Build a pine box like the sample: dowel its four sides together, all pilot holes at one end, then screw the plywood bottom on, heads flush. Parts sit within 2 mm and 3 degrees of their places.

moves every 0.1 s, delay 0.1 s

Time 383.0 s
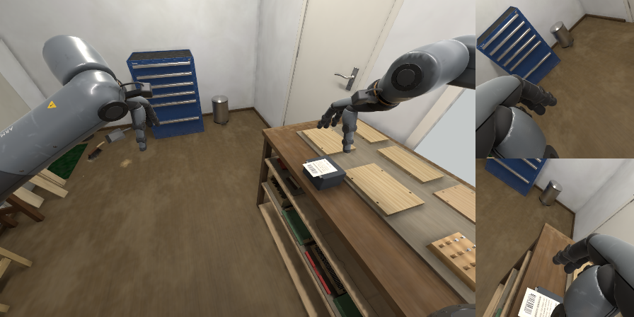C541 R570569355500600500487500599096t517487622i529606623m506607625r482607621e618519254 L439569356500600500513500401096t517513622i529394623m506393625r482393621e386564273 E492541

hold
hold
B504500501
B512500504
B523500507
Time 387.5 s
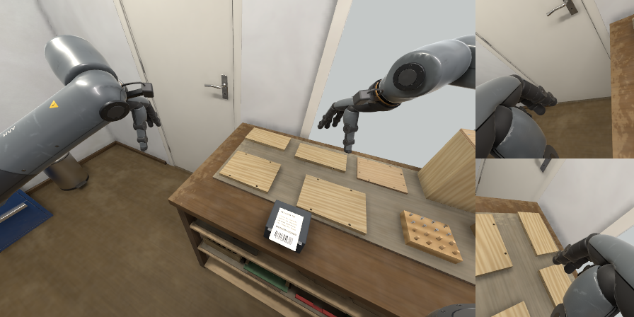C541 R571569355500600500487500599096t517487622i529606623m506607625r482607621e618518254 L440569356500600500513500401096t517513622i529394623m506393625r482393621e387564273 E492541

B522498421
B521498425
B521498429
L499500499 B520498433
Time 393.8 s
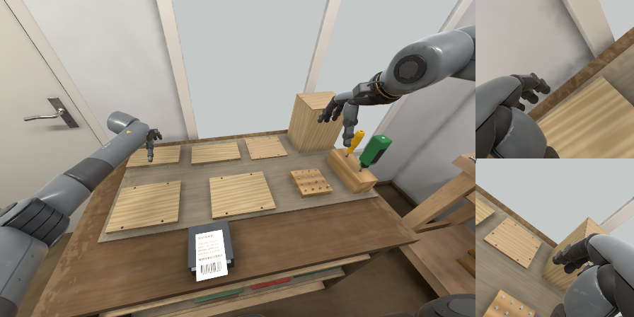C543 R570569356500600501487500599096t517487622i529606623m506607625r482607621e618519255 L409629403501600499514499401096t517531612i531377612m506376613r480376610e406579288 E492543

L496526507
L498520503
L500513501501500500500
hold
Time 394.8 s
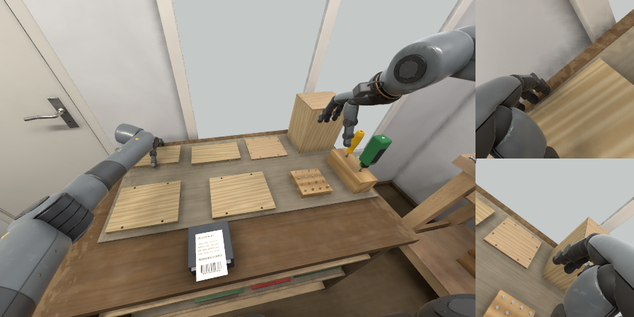C543 R570569356500600500487500599096t517487622i529606623m506607625r482607621e618519255 L407640406500600500514500401096t517530613i531377612m506376614r480377610e414581292 E492543

Lt500490505i499512508m500511508r501511507
Lt500501500i500498499m500497498r500502501
Lt500500501i500498498
Lt500499501m500495495r500497498
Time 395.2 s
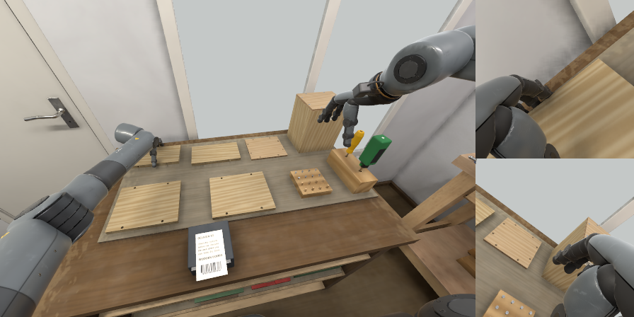C543 R570569356500600501487500599096t517487622i529606623m506607625r482607621e618519255 L407640406500600500514500401096t517525616i530385619m506386621r481387618e414581293 E492543

Lt500493503i500504501m500502501r500501500
L500500499r500501500
L501500494r500501500
L502500487500499500500t500495502i500504502m500502501e479506484
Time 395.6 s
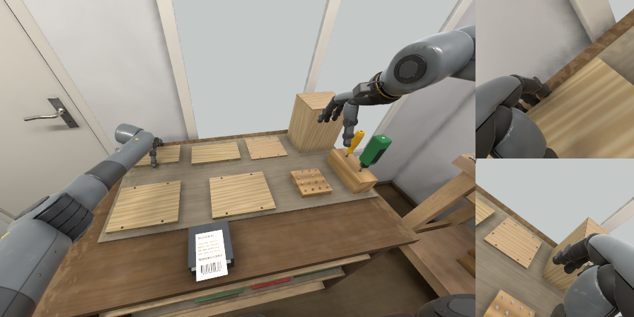C543 R570569356500600500487500599096t517487622i529606623m506607625r482607621e618519255 L407640406500600500514500401096t517522618i530384617m506383618r481385616e414581292 E492543

L504500479t500495502e472508477
L505500473500499499500t500494502i500505502m500502500
L505500471500499499500
L505500473500499500500
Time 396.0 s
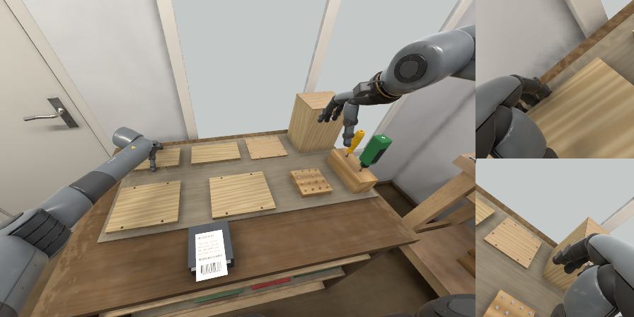C543 R570569356500600500487500599096t517487622i529606623m506607625r482607621e618519255 L409640398501600500515500401096t517521618i530385617m506384619r481385616e404584283 E492543

L505500478i500505502
L504500483
L502499491
L501500497
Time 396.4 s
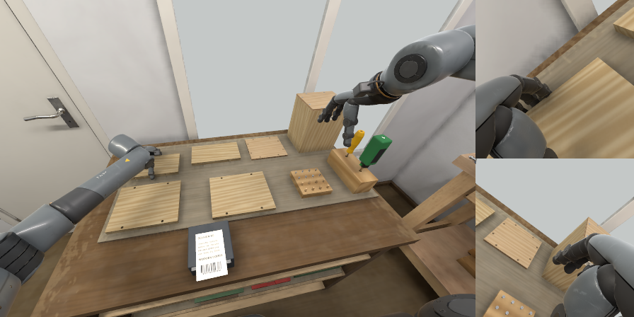C543 R570569356500600500487500599096t517487622i529606623m506607625r482607621e618519255 L411640388501600501516501401096t517521618i530385617m506385619r481385616e397587274 E492543

hold
hold
hold
L500499500500499500500i500504502m500501501
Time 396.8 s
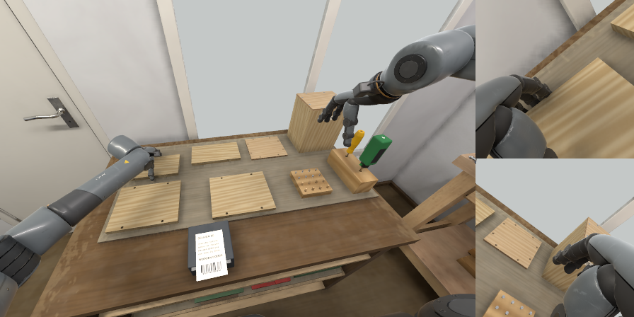C543 R570569356500600500487500599096t517487622i529606623m506607625r482607621e618519255 L411640387501600501516500401096t517521618i530385617m506385619r481385616e396587274 E492543

Lt500498501i500502501m500501500
L500500500t500501500i500499500m500500499r500499500
Lt500501500i500499499m500499499r500499499
Lt500502499i500498498m500497498r500498498
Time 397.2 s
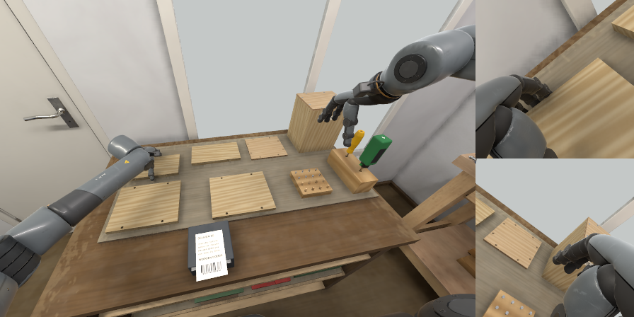C543 R570569356500600500487500599096t517487622i529606623m506607625r482607621e618519255 L411640387501600501517500401096t516522617i530385617m506385619r481385616e396588274 E492543

Lt500503499i500498498m500497498r500497498
Lt500504498i500496497m500496497r500496497
Lt500504498m500496498r500495497
Lt500504498m500496498
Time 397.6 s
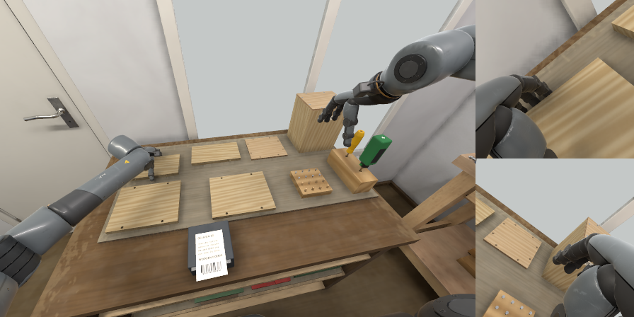C543 R570569356500600500487500599096t517487622i529606623m506607625r482607621e618519255 L411640387501600501517500401096t516526616i530382615m506382616r481382614e396588274 E492543

Li500498499m500497499r500497498
hold
L500494500
L500486500t500502498
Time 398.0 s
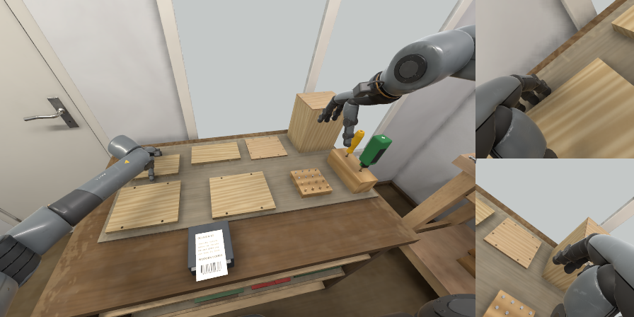C543 R570569356500600500487500599096t517487622i529606623m506607625r482607621e618519255 L411640387501600500517500401096t516527615i531379613m506378615r480378611e396588274 E492543

L499475500
L499467499
L500474499
L501487500
